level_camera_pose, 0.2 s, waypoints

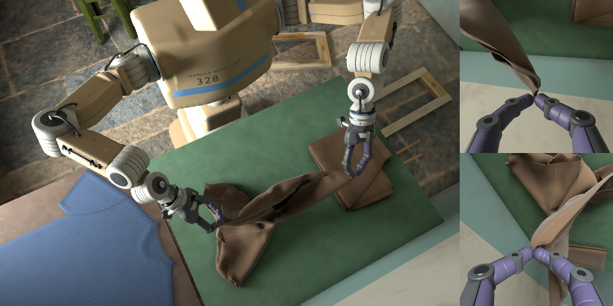R -19 872 111, 66 73 -19, -6 31 95, 0, tips 0 -12 145, 0 4 145. L 357 822 232, 10 72 -69, 91 21 36, 0, tips 0 6 147, 0 -11 148. Base. Camera 1159, 1 94 33, 100 -1 0
R495718278566573481494531595000t500500500i500500500 L589706308510572431591521536000t500500500i500500500 B500500500

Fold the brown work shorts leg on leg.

R494716272565572476498533594000t500524487i500467477 L589703309509571431591522535000t500486493i500523489
